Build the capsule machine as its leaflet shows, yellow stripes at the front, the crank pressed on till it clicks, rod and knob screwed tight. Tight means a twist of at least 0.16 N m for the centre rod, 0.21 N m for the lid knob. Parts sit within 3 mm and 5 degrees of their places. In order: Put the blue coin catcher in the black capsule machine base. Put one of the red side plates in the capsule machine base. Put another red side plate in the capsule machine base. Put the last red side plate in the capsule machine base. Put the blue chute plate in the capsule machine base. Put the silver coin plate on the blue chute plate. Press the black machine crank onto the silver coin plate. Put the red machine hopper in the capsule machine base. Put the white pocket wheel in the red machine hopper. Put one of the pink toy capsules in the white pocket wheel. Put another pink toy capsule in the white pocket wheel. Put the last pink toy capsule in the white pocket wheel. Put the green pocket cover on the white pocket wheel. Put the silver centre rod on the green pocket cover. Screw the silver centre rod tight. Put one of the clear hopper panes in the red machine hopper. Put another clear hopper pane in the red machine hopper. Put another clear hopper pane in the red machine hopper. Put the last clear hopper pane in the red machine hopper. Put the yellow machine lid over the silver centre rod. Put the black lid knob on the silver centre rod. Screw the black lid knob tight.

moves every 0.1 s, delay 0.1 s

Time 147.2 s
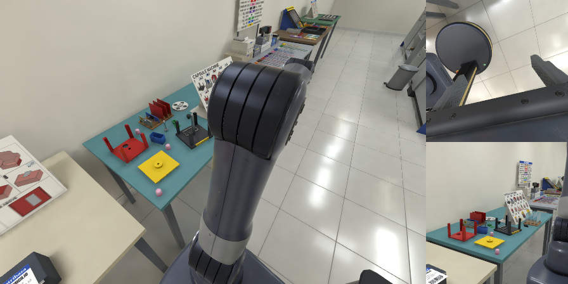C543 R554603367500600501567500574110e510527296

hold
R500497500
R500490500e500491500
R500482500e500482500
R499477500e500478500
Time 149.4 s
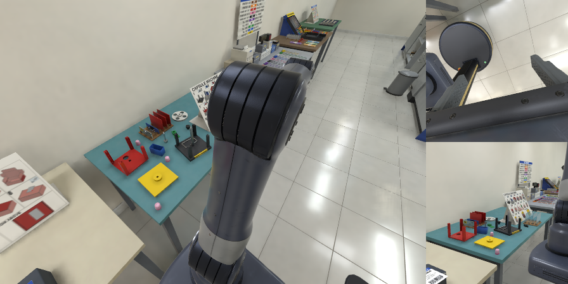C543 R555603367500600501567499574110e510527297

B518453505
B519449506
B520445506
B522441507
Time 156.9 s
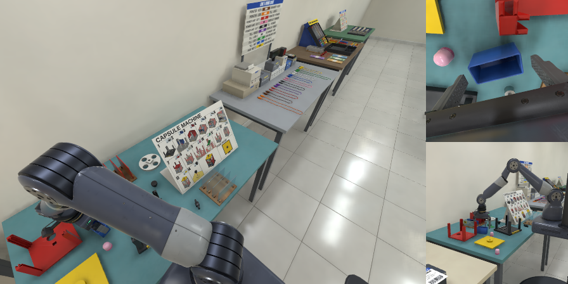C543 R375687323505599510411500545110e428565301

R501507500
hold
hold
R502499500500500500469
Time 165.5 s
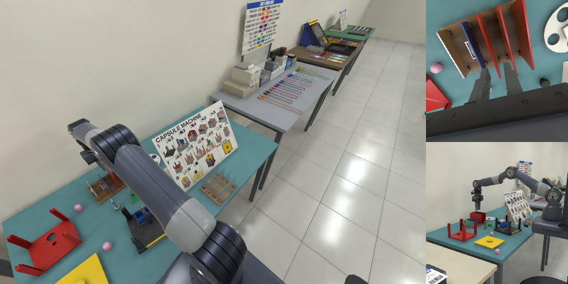C543 R371664382501600499568500573025e435578331

R492499507501499501500
hold
R500499500
hold
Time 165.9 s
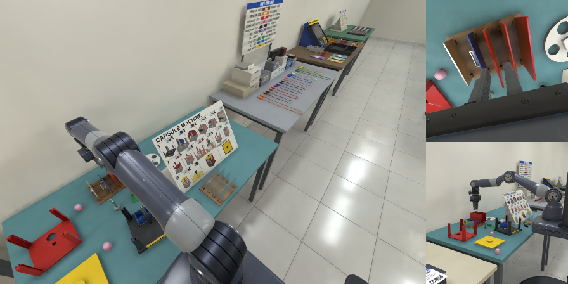C543 R368664385500600500567500574025e433586333

hold
R500505498
R499513496
R499519496
R500521497
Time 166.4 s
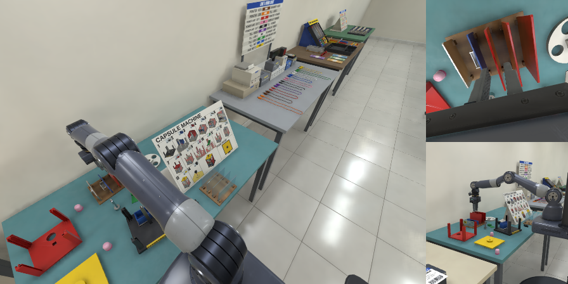C543 R367667384500600500567500574025e432587333

R501519498
R500515499
R500511499
R501508499
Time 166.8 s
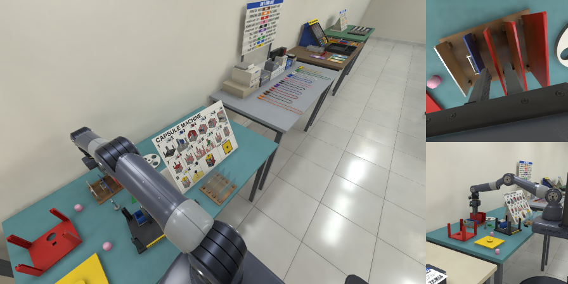C543 R367676383500600500567500574025e431591333

R501504500
hold
hold
R501499499500500500475
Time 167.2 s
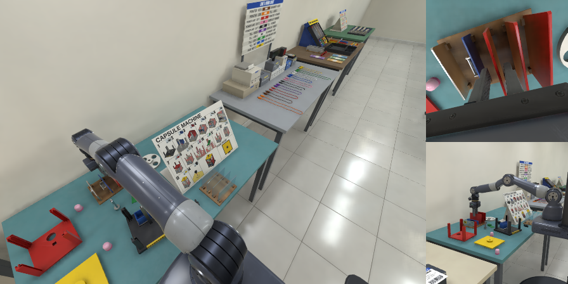C543 R367678383500600500567500574025e431592333

hold
hold
hold
hold
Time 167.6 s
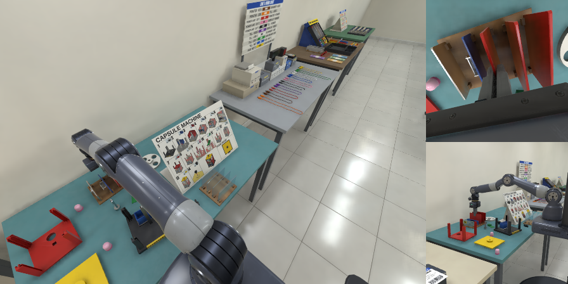C543 R367678383500600500567500574004e431592333

hold
R501490500
R502482500
R503477499500499501500
R504475497500498501500
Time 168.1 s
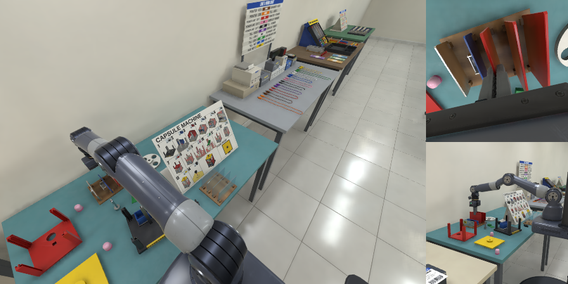C543 R367675383500600500567500574003e431590333

R509469494500494500500
R515464490499490499500
R518458487500488500500
R521457484500486500500
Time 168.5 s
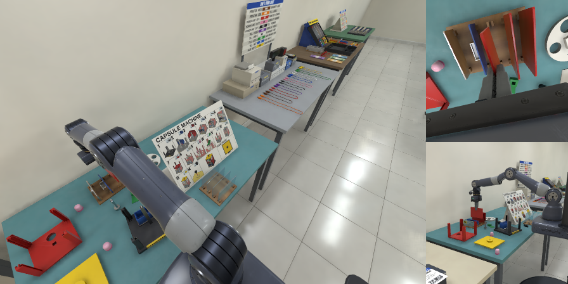C543 R370661380500600500560500580003e435578330

R529468478500480500500
R536481473499474500500
R540489469499472500500
R542493468500471499500
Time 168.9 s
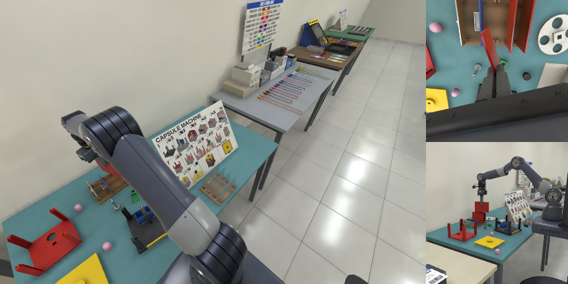C543 R382648371499600500534500594003e445557322

R542494468500470499500
R542494468499470500500
R542494468499470500500
R542495469500470500500
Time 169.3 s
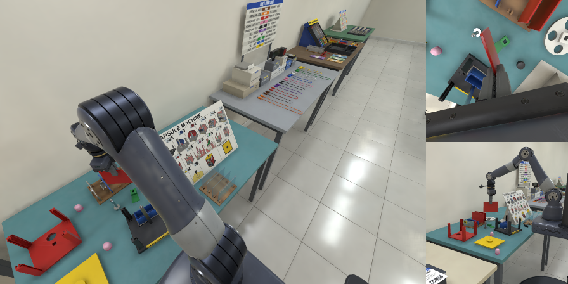C543 R400645357499600500489500599003e458542313

R538498471500473500500
R532502476500478500500
R523505483500483499500
R514506489500490499500
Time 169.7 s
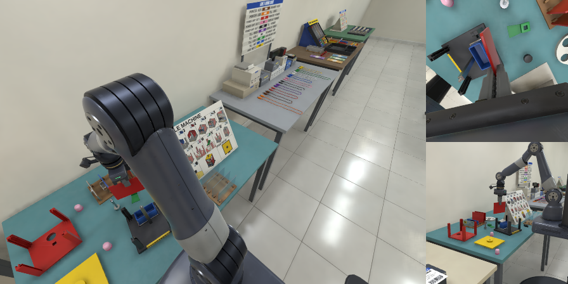C543 R416645344498600500451499587003e469534304

R507504495499495500500
hold
hold
hold
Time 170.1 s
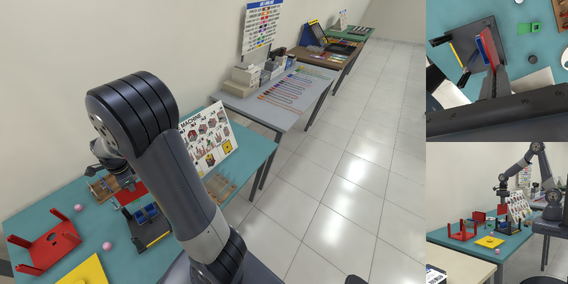C543 R419647341499600499442500582003e471533303

hold
hold
R500500500
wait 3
R500504499501500500500
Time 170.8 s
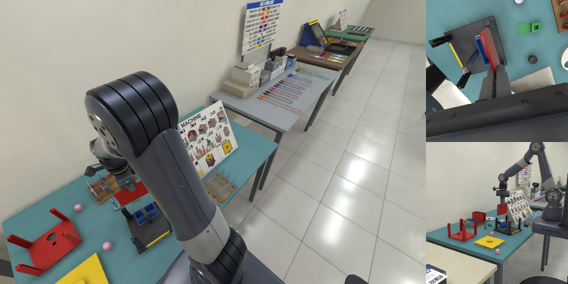C543 R419647342499600499442500582003e471533303

R499509499
R499511499
R500510500
R501509500
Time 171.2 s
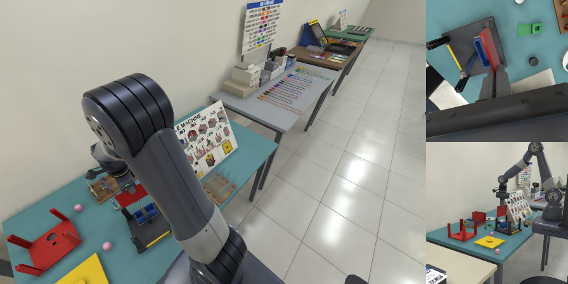C543 R419651341499600500442499582003e469534304

R500510500
R500514500
R500518500
R500523500
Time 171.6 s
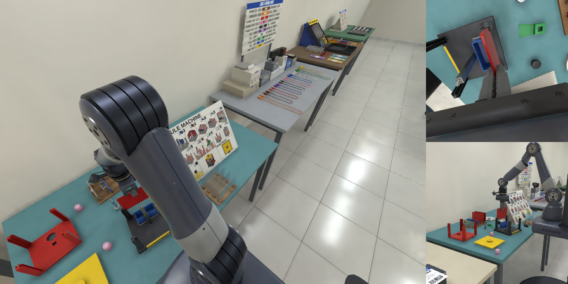C543 R419656341499600500442499582003e466536306

R500525500
R500526500
R500525500
R500520500
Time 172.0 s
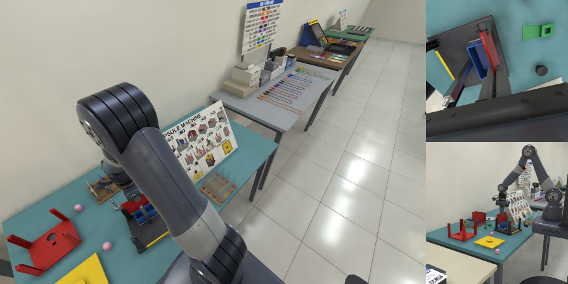C543 R418667341499600500442499582003e459540311

R500514500
R500509500
R500507500
R500504500
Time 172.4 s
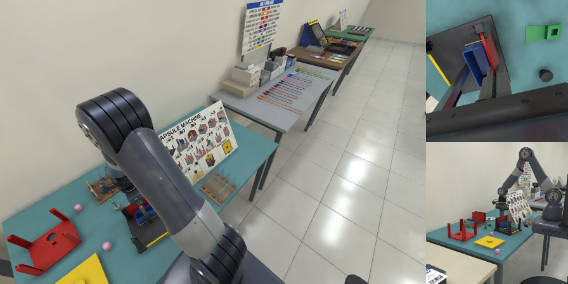C543 R419674341499600500442499582003e455544314

R500501500
hold
hold
R500499500500500500500
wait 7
R501500500500500500514
R501500500500500500512
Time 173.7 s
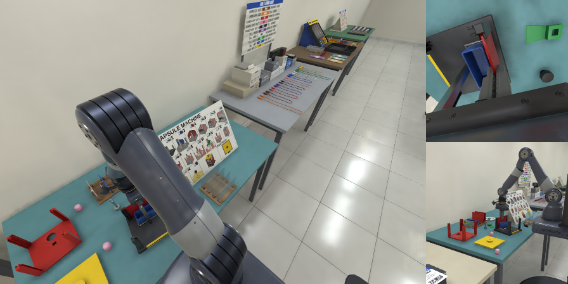C543 R418675341500600500442500582003e455545314

hold
hold
R501497500
R500488500
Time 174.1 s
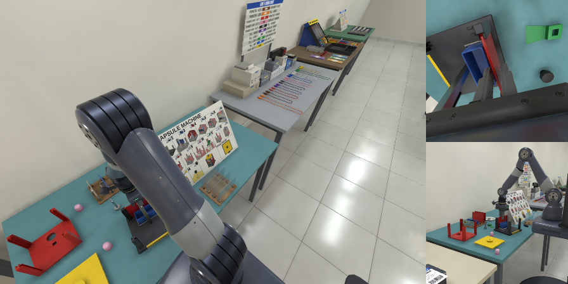C543 R419675341500600500442500582015e455545314

R499478501500502500500
R493470508500507500500
R485469517500513500500
R474481527500522500500
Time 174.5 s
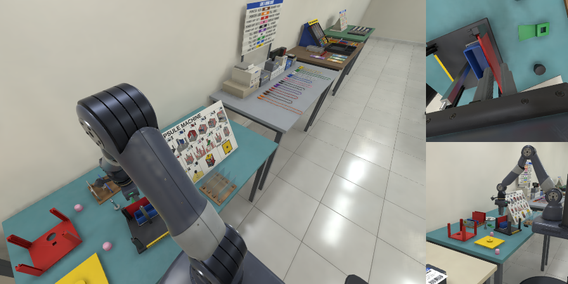C543 R416665344499600500449499586015e459541311

R466494535500529500500
R463501539500531500500
R464502539500531500510
R463502539500532500500
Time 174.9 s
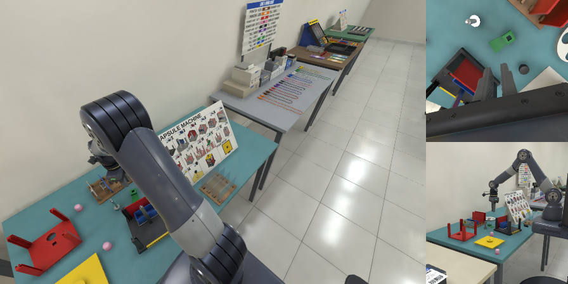C543 R403662357500600500483500599015e453547317

R463502538501531500500
R464502539501531501500
R464502539501531501500
R467502535501529501500
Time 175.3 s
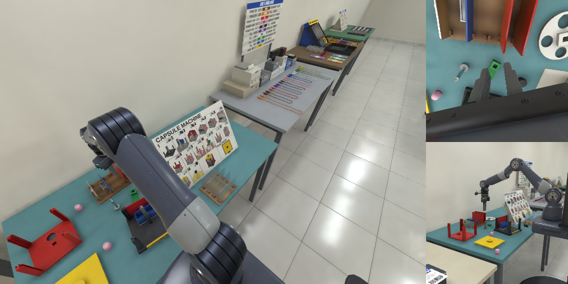C543 R385663377500600500537500593025e444563327

R471501530501525501500
R479500522501518501500
R486500515500512500500
R493500507
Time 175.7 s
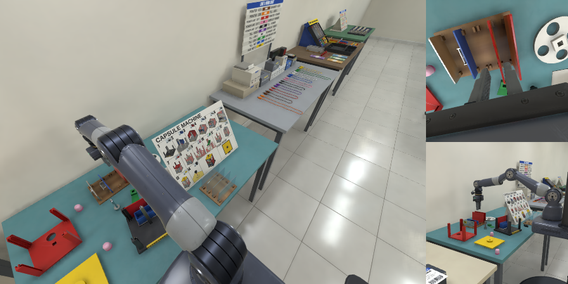C543 R375664388500600500564500577025e436581334

hold
R501498500501500501500
R501498500
hold
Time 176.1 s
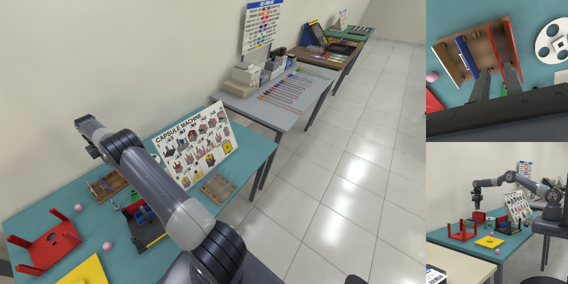C543 R373664390500600500567500574025e435586336

R501502500
R501508500
R501515500
R501519500
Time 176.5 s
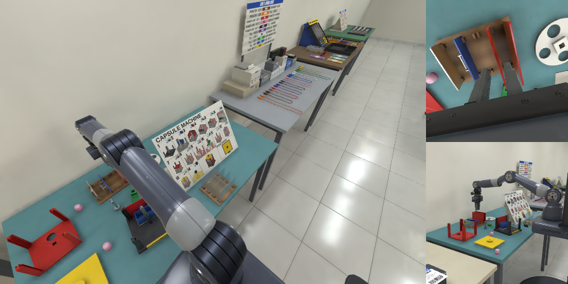C543 R373667390500600500567500574025e435586336

R501520500
R501517500
R501512499
R501509499
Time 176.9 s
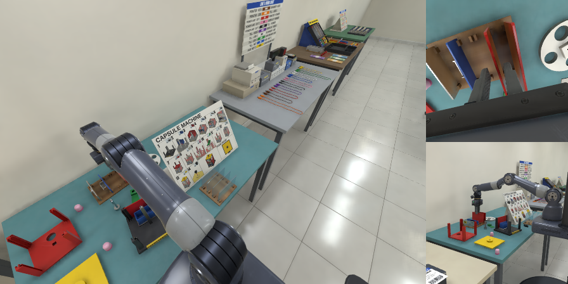C543 R373675390500600500567500574025e434590337

R501506499
R500502500
hold
R501499499
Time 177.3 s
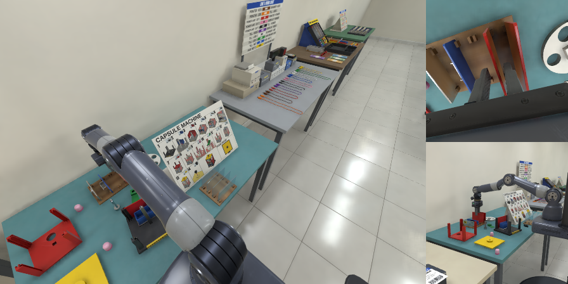C543 R373677390500600500567500574025e434592337

R501499499500500500475
R501499500
hold
hold
